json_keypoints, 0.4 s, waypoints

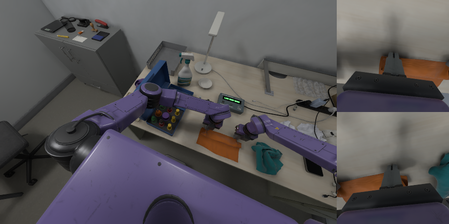R 457 -274 14, 0 1 -100, 3 -100 -1, 3. L 438 -94 23, 0 -1 -100, 4 -100 1, 3. Base. Head 25 62. Camera 108 27 698, 43 20 -88, 42 -91 0
{"right": {"points": [457.2, -274.6, 133.6, 456.9, -262.6, 13.7, 457.6, -285.3, 13.6]}, "left": {"points": [438.0, -93.1, 142.5, 438.5, -105.9, 22.7, 437.7, -83.0, 22.4]}, "base": [0.0, 0.0, 0.000], "head": [0.435, 1.082]}

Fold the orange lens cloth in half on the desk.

{"right": {"points": [450.7, -273.0, 153.3, 451.1, -260.5, 33.3, 451.9, -285.3, 33.3]}, "left": {"points": [432.9, -96.3, 159.6, 434.6, -108.8, 39.6, 433.7, -83.9, 39.6]}}
